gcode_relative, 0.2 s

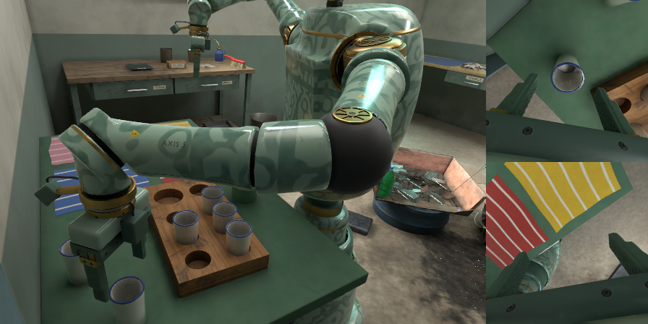R 405 -388 1062, 5 0 -100, 0 -100 0, 110. L 505 436 922, 0 -1 -100, -42 -91 1, 78. Base. Camera 383 805 1297, -13 -88 -45, -99 11 6

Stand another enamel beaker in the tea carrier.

T2 G91 G1 X-0.5 Y-0.2 Z-11.4
